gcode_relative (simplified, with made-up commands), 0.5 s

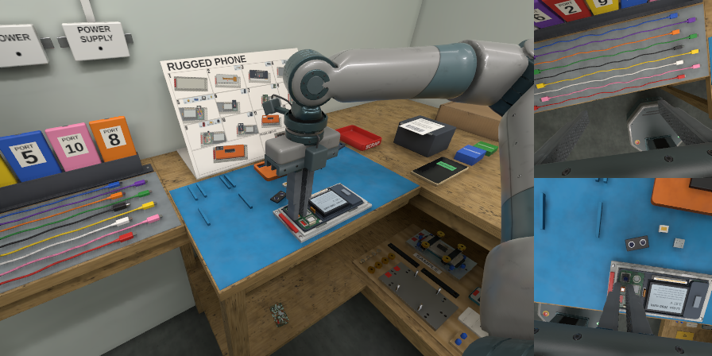R 456 -285 31, 0 0 -100, 6 -100 0, 11. L 554 249 226, 0 0 -100, 0 -100 0, 128. Base. Head -28 34. Camera 132 -42 383, 73 -39 -56, -47 -88 0

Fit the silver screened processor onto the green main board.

T1 G91 G1 X24.9 Y-20.8 Z13.6 A0.1 B0.1 C-22.3 S31.7
